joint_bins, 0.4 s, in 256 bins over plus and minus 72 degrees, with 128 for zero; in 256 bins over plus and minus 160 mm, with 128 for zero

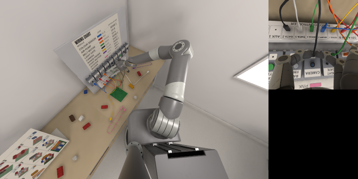R joints 27 68 54 102 -128 1 -29, 692 312 177, 38 69 -62, -84 54 7, 5, tips 0 -15 156, 30 122 159, 0 14 160, -30 123 159. Torso joints 853. Base. Head -4 62. Camera 4 151 923, 47 -3 -88, -7 -100 0

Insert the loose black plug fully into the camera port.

125 128 126 125 130 127 129 13 128 128 128 128 128 128 128 128 128 128 128 128 128 128 128 128 128 128
